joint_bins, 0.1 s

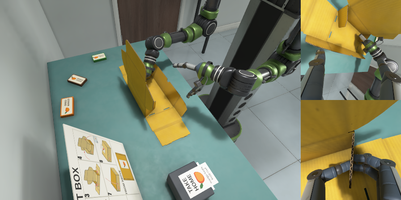R joints -10 -4 101 33 -58 90, 563 -114 16, 54 -10 -84, -18 -98 0, 0, tips 0 -5 125, 12 12 131, -12 9 131. L joints 12 -22 130 79 -77 102, 407 89 169, 38 -58 -72, 25 -69 68, 126, tips 0 75 145, 12 -72 149, -12 -74 146. Torso joints 614. Base. Camera 771 521 714, -27 -56 -78, -91 41 2

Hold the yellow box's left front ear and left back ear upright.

128 128 128 128 128 128 0 128 128 128 128 128 128 128 128 128 126 123 123 130 148 149 254 128 128 128 128 128 128 128 128 128 128 128 128 128
